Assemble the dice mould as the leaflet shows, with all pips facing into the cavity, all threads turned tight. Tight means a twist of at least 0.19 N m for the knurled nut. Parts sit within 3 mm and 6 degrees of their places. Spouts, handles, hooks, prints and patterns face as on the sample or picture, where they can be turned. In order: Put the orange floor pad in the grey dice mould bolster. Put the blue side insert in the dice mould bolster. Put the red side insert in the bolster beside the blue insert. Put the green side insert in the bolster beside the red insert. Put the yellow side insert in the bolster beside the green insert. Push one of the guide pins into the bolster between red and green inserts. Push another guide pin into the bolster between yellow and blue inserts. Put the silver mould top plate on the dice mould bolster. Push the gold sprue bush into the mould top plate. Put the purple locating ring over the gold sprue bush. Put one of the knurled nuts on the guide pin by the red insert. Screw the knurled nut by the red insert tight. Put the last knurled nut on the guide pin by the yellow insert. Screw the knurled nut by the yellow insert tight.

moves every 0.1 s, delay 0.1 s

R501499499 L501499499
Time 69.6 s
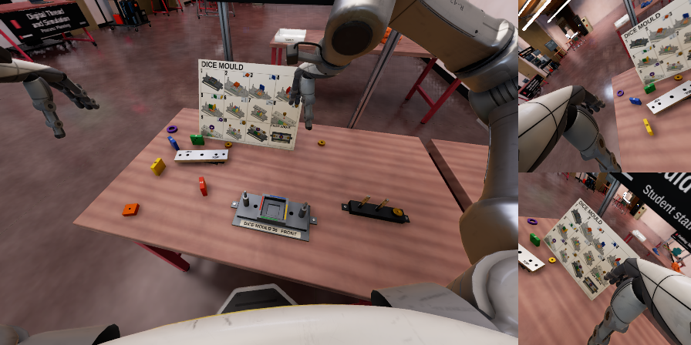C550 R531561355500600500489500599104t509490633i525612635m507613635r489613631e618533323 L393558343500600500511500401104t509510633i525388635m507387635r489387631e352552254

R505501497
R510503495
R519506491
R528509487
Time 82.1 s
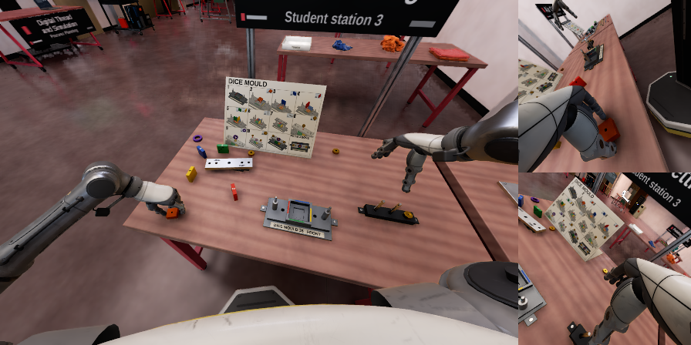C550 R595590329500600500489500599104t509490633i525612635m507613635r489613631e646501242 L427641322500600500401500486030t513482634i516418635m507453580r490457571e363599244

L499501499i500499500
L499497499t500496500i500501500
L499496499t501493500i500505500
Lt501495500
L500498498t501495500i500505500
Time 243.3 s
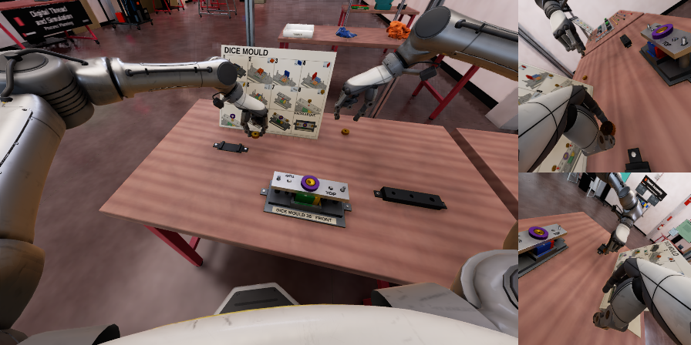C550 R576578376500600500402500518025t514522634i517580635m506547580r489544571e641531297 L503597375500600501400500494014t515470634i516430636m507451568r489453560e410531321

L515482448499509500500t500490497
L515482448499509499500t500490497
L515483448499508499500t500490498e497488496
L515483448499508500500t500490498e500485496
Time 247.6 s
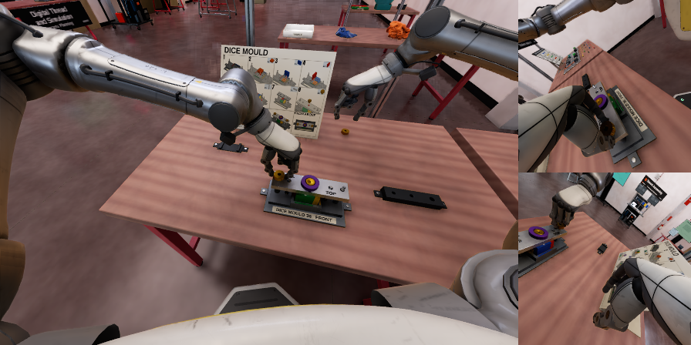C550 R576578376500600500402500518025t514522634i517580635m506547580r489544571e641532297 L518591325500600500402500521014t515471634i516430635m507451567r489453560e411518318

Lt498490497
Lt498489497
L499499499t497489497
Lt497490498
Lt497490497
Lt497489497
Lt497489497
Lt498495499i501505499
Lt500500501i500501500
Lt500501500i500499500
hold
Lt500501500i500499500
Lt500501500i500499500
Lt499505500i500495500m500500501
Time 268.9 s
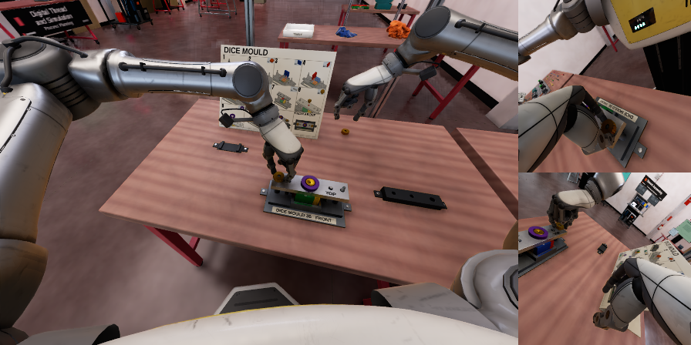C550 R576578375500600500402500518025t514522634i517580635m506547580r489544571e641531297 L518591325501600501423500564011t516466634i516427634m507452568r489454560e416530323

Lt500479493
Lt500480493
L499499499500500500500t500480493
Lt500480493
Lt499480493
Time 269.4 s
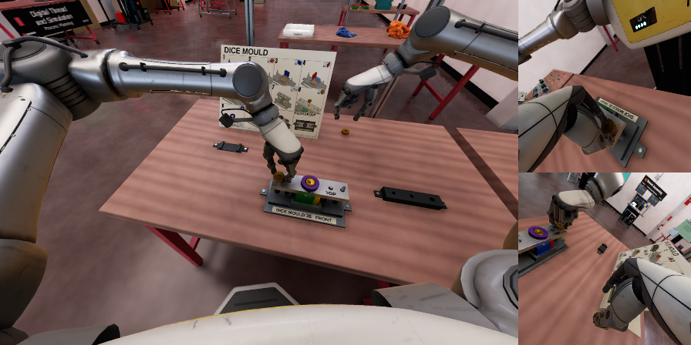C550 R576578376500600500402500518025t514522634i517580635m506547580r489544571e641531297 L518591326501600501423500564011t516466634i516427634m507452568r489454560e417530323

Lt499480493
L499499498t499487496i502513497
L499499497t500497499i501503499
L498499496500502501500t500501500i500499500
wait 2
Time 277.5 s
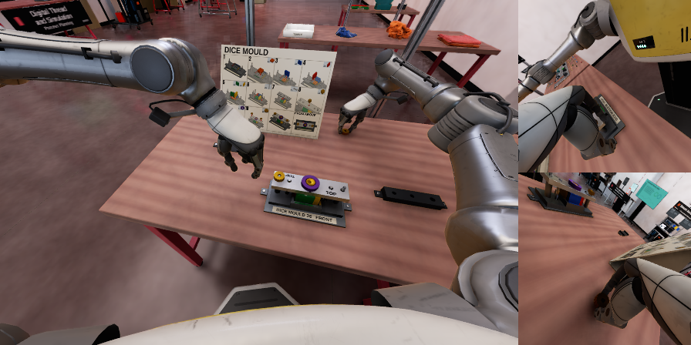C550 R596612403500600500402500482013t515530634i516571635m507548568r489547560e615553325 L495578317500600500407500538023t514476634i516422636m507453580r489456571e389517305

R498491498t500510498
R497485493500496500500t499510498e499491500
R494480485500491500500t499510498
R490478475500486500500t499510497
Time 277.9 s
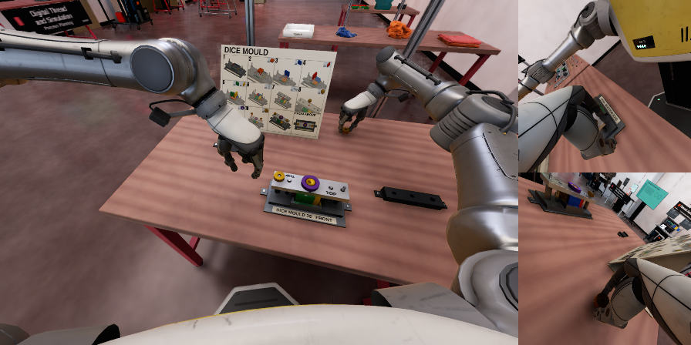C550 R595609402500600500402500480013t515530634i516571635m507548568r489547560e616552324 L495578317500600500407500538023t514476634i516422636m507453580r489456571e389517305

R486480466500481500500t499510497
R484482461500477500500t499510497
R483484459499475500500t499510498
R482486457499473500500t499510498i502490497e509493491
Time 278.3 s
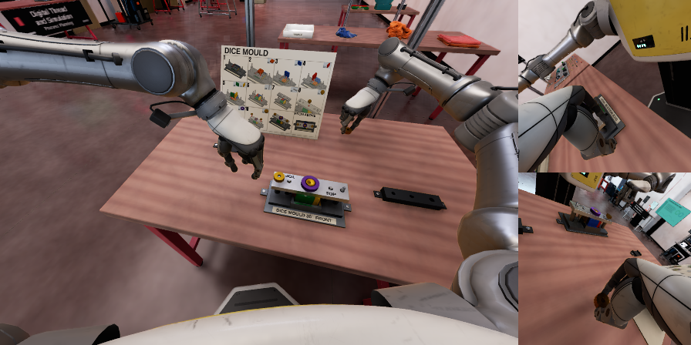C550 R590602390501600501410501456013t515530634i516571635m507548568r489547560e624548319 L495579317500600500407500538023t514476634i516422636m507453580r489456571e389517305

R482487457499472500500t499510498e508493494
R482487456499471500500t499510498e506495495
R482487456499470501500t499510498i501491498e504494497
R482487457499469501500t499511497e502494498
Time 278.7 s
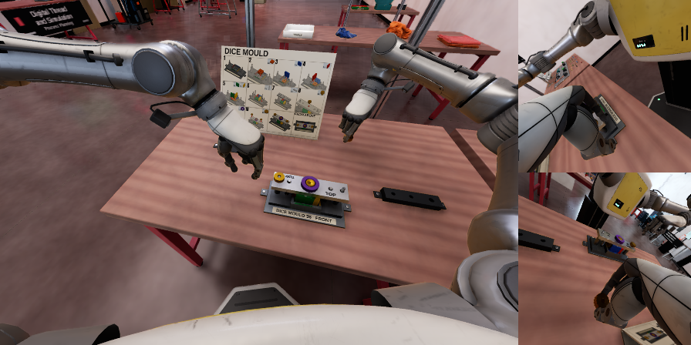C550 R583596370501600501439502421014t515530634i517571635m507548568r489547560e630544313 L495579317500600500407500538023t514476634i516422636m507453580r489456571e389517305

R481486458499469500500t499511497e500487499
R481487457499469500500t498510497e498479500
R481487457498470500500t498510498e497477500
R482487457498470500500t498510498e496480501
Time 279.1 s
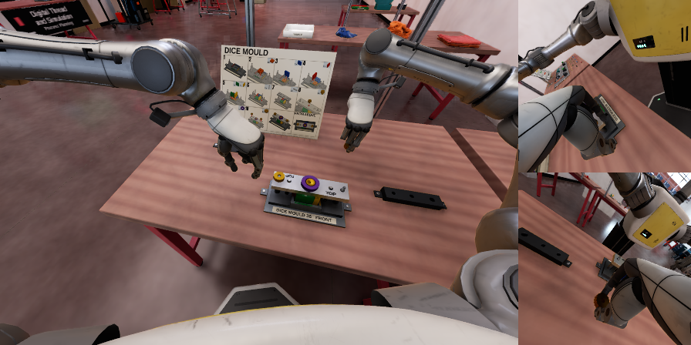C550 R575591353500600502479502402013t515530634i517571635m507548568r489547560e631536311 L495578317500600500407500538023t514476634i516422636m507453580r489456571e390517305

R482486457499471500500t498510498e495478501
R482487457499472500500t498510497e492474502
R481487456499473500500t498510497e492480503
R482489458499475500500t498510497e491483504
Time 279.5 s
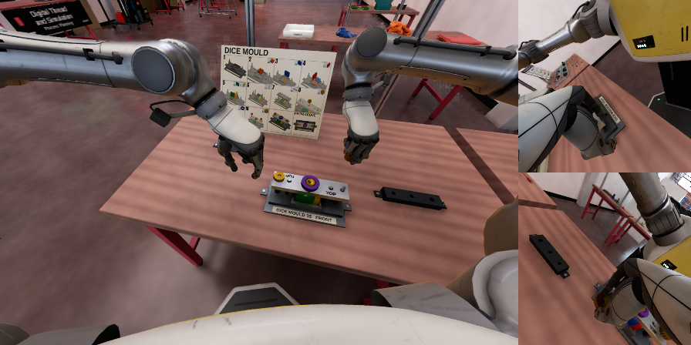C550 R569586335500600501519501402013t515530634i517571635m507548568r489547560e629526311 L495578317500600500407500538023t514476634i516422636m507453580r489456571e390517305

R483491460499477500500t498510498e489482505
R485494466499482500500t498510498e489486506
R488497472499486500500t498510498e491494507
R491501480499490501500t498510497e494499506
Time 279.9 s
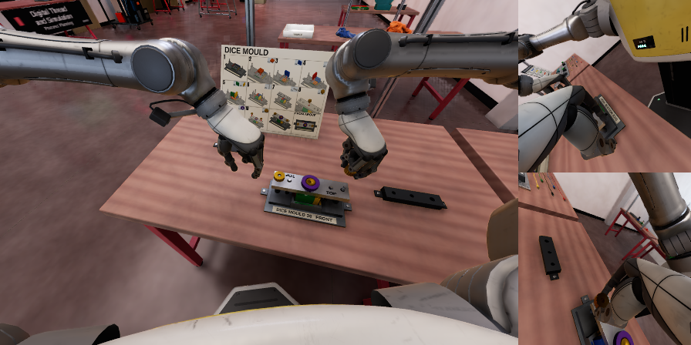C550 R563583322501600501545501411013t515530634i517571635m507548568r489547560e626521312 L495578317500600500407500538023t514476634i516422636m507453580r489456571e390517305

R494504487499494501500t498510497
R497505493t498510497
R499503497t498509498
R499501498t498509498
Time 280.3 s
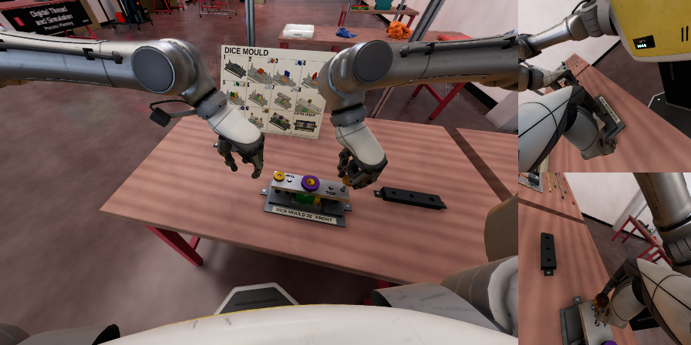C550 R561584316500600501554501416013t515530634i517571635m507548568r489547560e625521314 L495578317500600500407500538023t514476634i516422636m507453580r489456571e390517305

Rt498510498
Rt498510497
Rt498510497
Rt498510497
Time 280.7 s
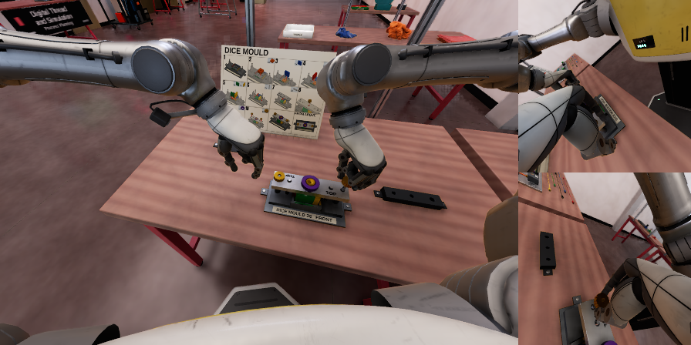C550 R560585315500600500554500416013t515530634i517571635m507548568r489547560e625521314 L495578317500600500407500538023t514476634i516422636m507453580r489456571e390517305

Rt498510498
Rt498510498
Rt498510498
Rt498510497
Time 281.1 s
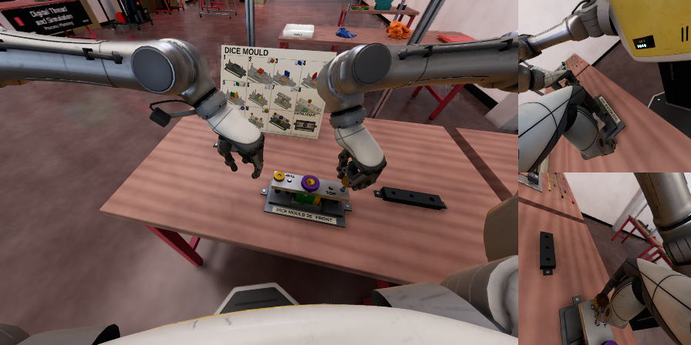C550 R560585316500600500554500416013t515530634i517571635m507548568r489547560e625521314 L495578317500600500407500538023t514476634i516422636m507453580r489456571e390517305

Rt498510497
R500499499t497510497
R500500500t497510498
Rt497510498
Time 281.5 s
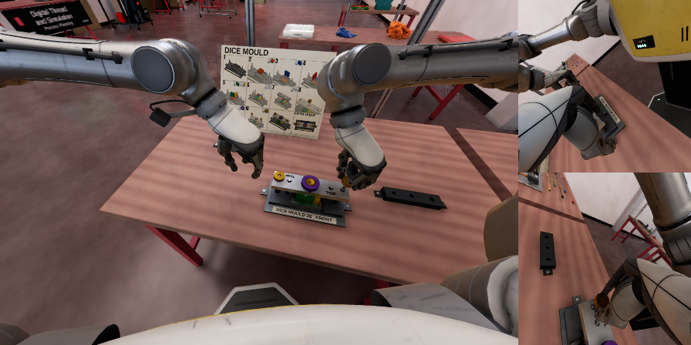C550 R560585316500600500554500416013t515530634i517571635m507548568r489547560e625521314 L495578317500600500407500538023t514476634i516422636m507453580r489456571e390517305

Rt497510498
Rt497510497
Rt497510497
Rt497510497
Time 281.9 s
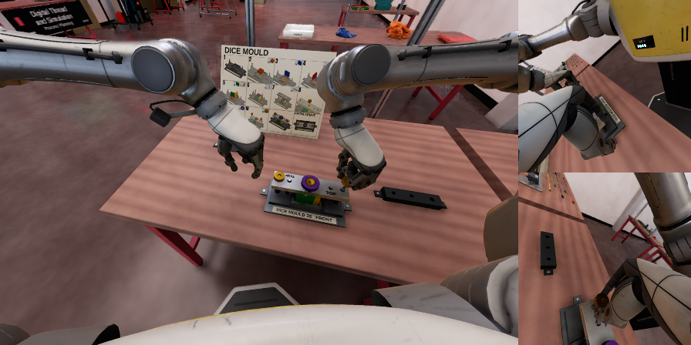C550 R561585316500600500554500416013t515530634i517571635m507548568r489547560e625522314 L495578317500600500407500538023t514476634i516422636m507453580r489456571e390517305

Rt497510498
Rt497510498
Rt497510498
Rt497510497
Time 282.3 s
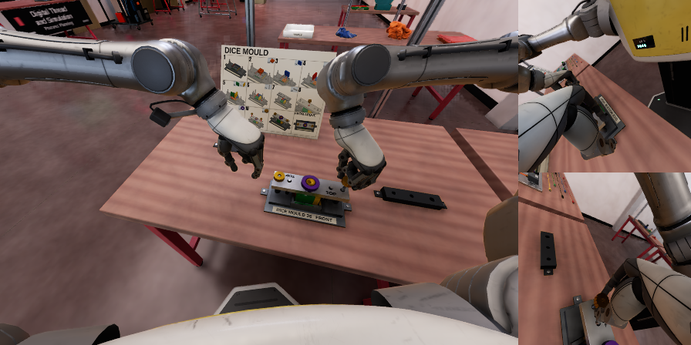C550 R561585316500600500554500416013t515530634i517571635m507548568r489547560e625522314 L495578317500600500407500538023t514476634i516422636m507453580r489456571e390517305

Rt497510497
R500502498500499499500t497510497
R499506498t497510497
R499507499t497510498
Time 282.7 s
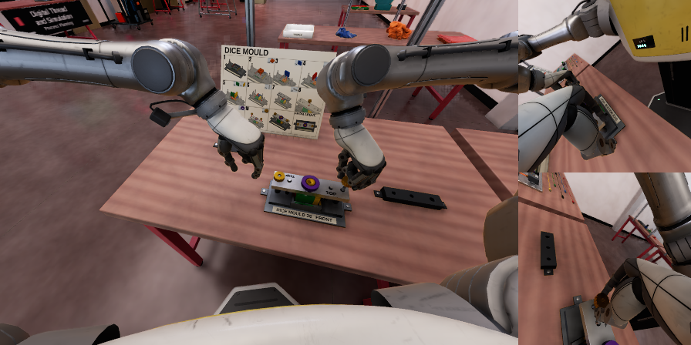C550 R561586316500600500555500416013t515530634i517571635m507548568r489547560e624522315 L495578317500600500407500538023t514476634i516422636m507453580r489456571e390517305

R499506499t497510498
R499505499t497510498
R499505499501500500500t497510497
R500504499t497510497i502490497
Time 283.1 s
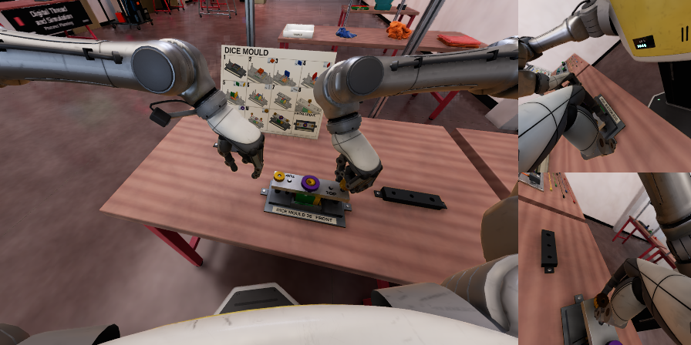C550 R560589316501600500555500416013t515530634i517571635m507548568r489547560e624524315 L495578317500600500407500538023t514476634i516422636m507453580r489456571e390517305

R500504499t497510497
R500503499t496510498
R499503499t497510498
Rt497510498
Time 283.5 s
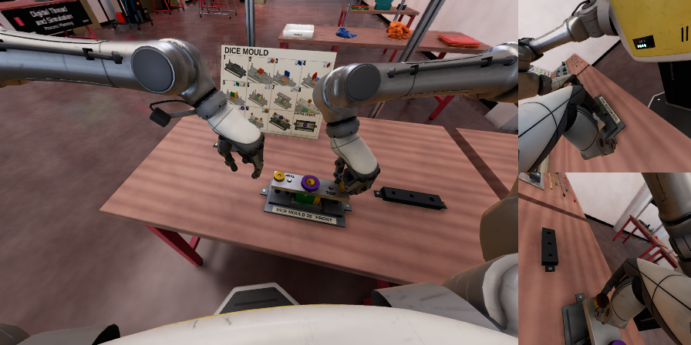C550 R561591316501600501555500416013t515530634i517571635m507548568r489547560e624525316 L495578317500600500407500538023t514476634i516422636m507453580r489456571e390517305

Rt497510498
Rt497510498
Rt497509498
R500499499t497509497
Rt497509497
Rt497510497
Rt497510498
Rt497510498
Rt497510498
Rt497510498
Rt497510498
Rt497510497
Rt498505499i500495499
Rt500500499i500499500
Rt500499500i500501500
hold
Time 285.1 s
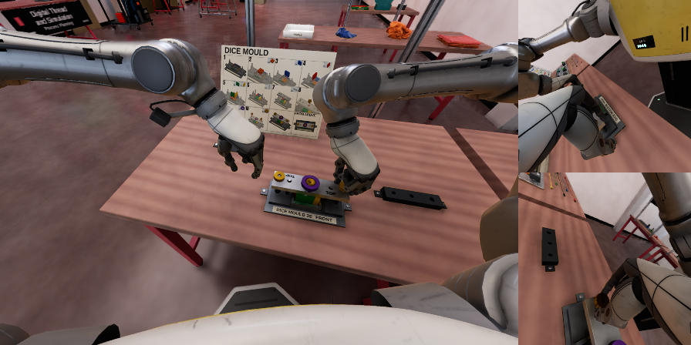C550 R561591316501600501555500416016t515528634i517573635m507548568r489547560e624525316 L495578317500600500407500538023t514476634i516422636m507453580r489456571e390517305

Rt500499500i500501500
Rt500499500i500501500
Rt499495500i500505500m500500501r500500501
Rt499492500i500508500m500499506r500498505
Rr500499505
Ri499503500m500500507r500499506
Rt500499500m500500506r500499506
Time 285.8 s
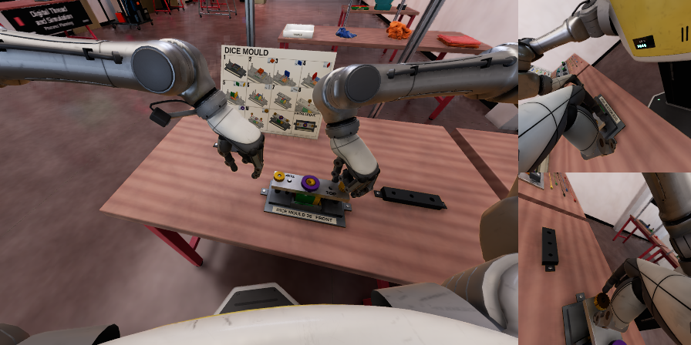C550 R561591316501600501555500416026t514521634i517580635m507547573r489545564e624525316 L495578317500600500407500538023t514476634i516422636m507453580r489456571e390517305

Rm500500505
R498498502m500500503r500499503
R495495507499500500500m500500502r500499502
R490494507
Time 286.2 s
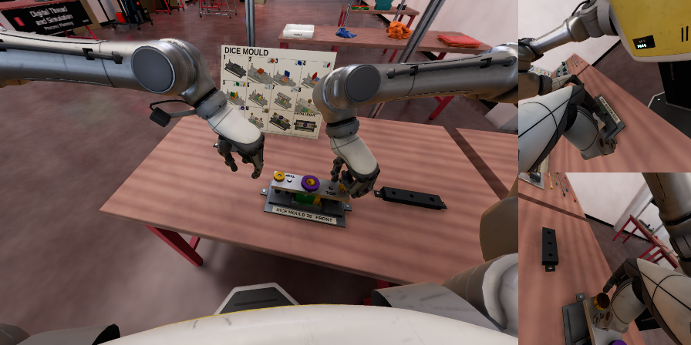C550 R560591317501600501555500416027t514520634i516581635m507547579r489544570e623525316 L495578317500600500407500538023t514476634i516422636m507453580r489456571e390517305

R486497502
R484499501
R484499505i500495500
R487499511i501493500
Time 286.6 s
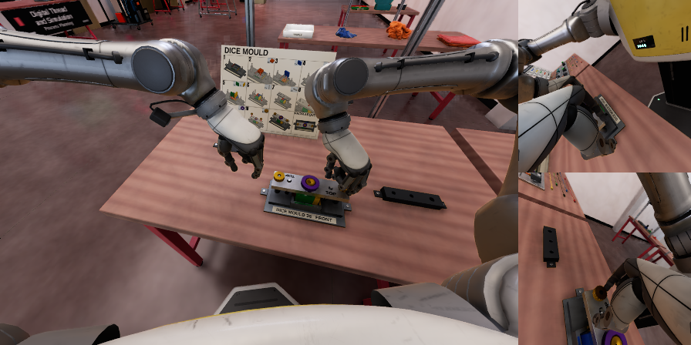C550 R556590318501600500555499416030t514520634i516586636m507547580r489543571e620525319 L495578317500600500407500538023t514476634i516422636m507453580r489456571e390517305

R494499516i501491500e491498506
R503500517i502490499e497492500
R513500515501499500500i503489499e503491495
R521501510e511496491
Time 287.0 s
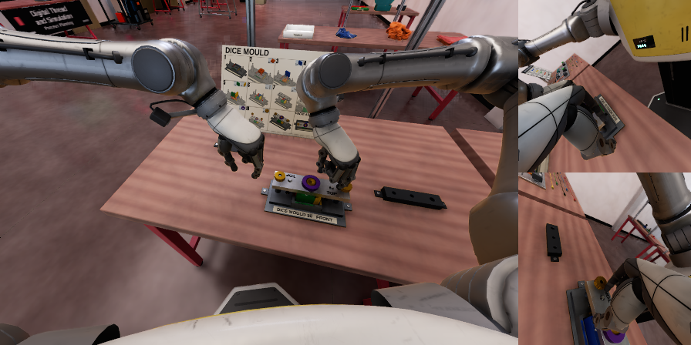C550 R552589323500600499554499416028t514520634i515582635m507547580r489543571e617524322 L495578317501600500407500538023t514476634i516422636m507453580r489456571e391517306

R522500500i502500500e512499490
R516500491i501502501
R509499484i500506501
R502499482i499508502
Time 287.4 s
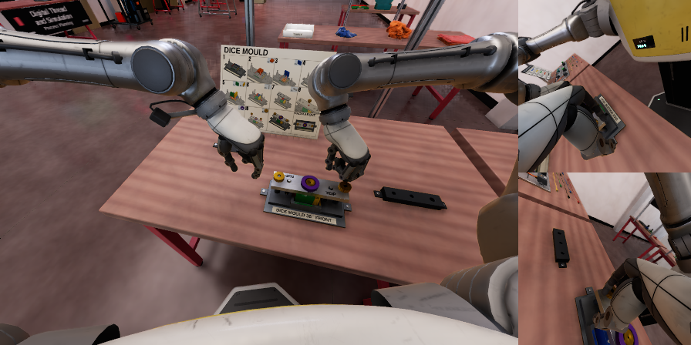C550 R560590324500600500555500416022t514520634i519571634m507547580r489543571e622522316 L495578317500600500407500538023t514476634i516422636m507453580r489456571e389517305

R495499482i498511502
R487499483i496513502
R481500489i496507500
R481500498i497502499
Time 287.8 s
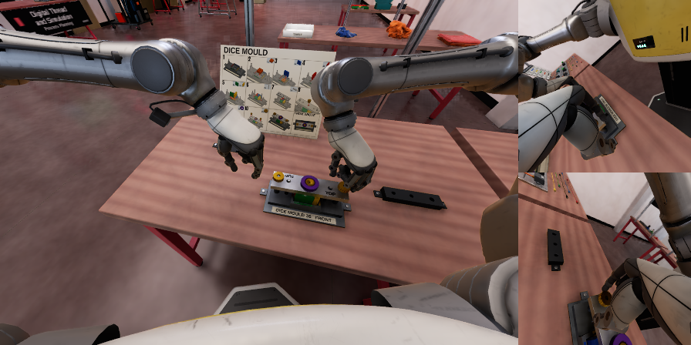C550 R559590319500600500555500417029t514521634i518584636m507547580r489543571e621522317 L495578317500600500407500538023t514476634i516422636m507453580r489456571e389517305

R484500506i499499499
R489500511i499497499
R495500515i500494500
R503499516i502491500
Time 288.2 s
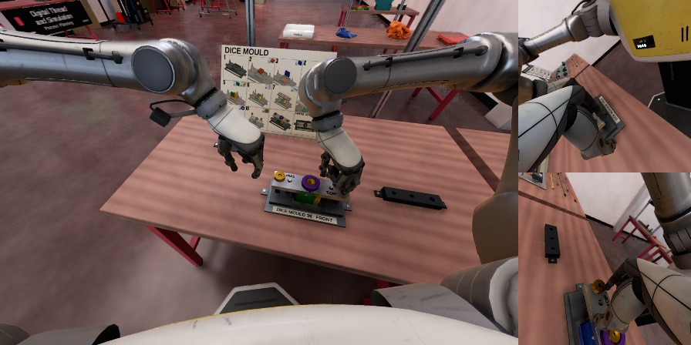C550 R553590320501600500555499417032t514520634i514589635m507547580r489543571e617523321 L495578317500600500407500538023t514476634i516422636m507453580r489456571e390517305

R512499515i503488500e505499496
R519500511i503487500
R526499507i504483499
R529500501i505481499
